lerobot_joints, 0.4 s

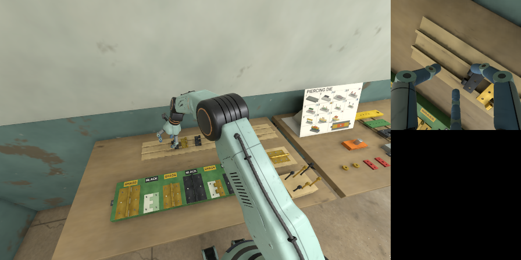R joints -15 49 69 21 53 92, 593 244 910, 0 33 -94, 0 -94 -33, 66, tips 0 -41 146, 35 21 147, -36 21 147. Torso joints 285. Base. Head -12 46. Camera 51 194 1538, 68 -14 -72, -20 -98 0
{"j1.pos": -14.8, "j2.pos": 48.7, "j3.pos": 68.8, "j4.pos": 21.5, "j5.pos": 52.6, "j6.pos": 92.0, "grip.pos": 46, "thumb_x.pos": 0.0, "thumb_y.pos": -41.1, "thumb_z.pos": 146.3, "index_x.pos": 35.2, "index_y.pos": 20.7, "index_z.pos": 146.7, "middle_x.pos": -35.6, "middle_y.pos": 20.5, "middle_z.pos": 146.7, "t1.pos": 285.5, "forward.pos": 0.0, "left.pos": 0.0, "turn_left.pos": 0.0, "pan.pos": -11.5, "tilt.pos": 45.9}

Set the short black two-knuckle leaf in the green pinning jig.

{"j1.pos": -14.8, "j2.pos": 48.8, "j3.pos": 68.7, "j4.pos": 21.4, "j5.pos": 52.7, "j6.pos": 92.0, "grip.pos": 71, "thumb_x.pos": 0.0, "thumb_y.pos": -59.1, "thumb_z.pos": 146.2, "index_x.pos": 51.2, "index_y.pos": 29.7, "index_z.pos": 146.7, "middle_x.pos": -51.6, "middle_y.pos": 29.5, "middle_z.pos": 146.7, "t1.pos": 285.4, "forward.pos": -0.2, "left.pos": 0.1, "turn_left.pos": 0.0, "pan.pos": -11.5, "tilt.pos": 45.8}
